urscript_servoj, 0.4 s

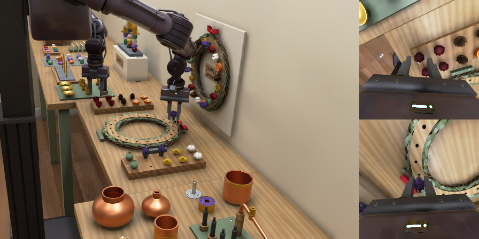R joints 67 9 -100 68 -68 -17 82, 462 -12 67, 0 0 -100, -91 41 0, 23. L joints 34 83 -89 126 -43 -35 2, 211 302 75, 0 0 -100, 90 -44 0, 39. Torso joints 857. Base. Camera -73 -1307 664, 37 84 -40, 93 -37 7
servoj([1.1610, 0.1631, -1.7411, 1.1869, -1.1953, -0.2892, 1.4299]) # right
rq_move(201) # right
servoj([0.5870, 1.4420, -1.5605, 2.1988, -0.7464, -0.6076, 0.0304]) # left
rq_move(165) # left
set_torso([0.857])
set_base([0.000, 0.000, 0.0000])

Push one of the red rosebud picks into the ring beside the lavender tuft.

servoj([1.1565, 0.1495, -1.7727, 1.1583, -1.1626, -0.2739, 1.3169]) # right
rq_move(254) # right
servoj([0.5491, 1.3775, -1.5820, 2.1092, -0.6683, -0.6120, -0.0254]) # left
set_base([0.000, 0.000, 0.0001])
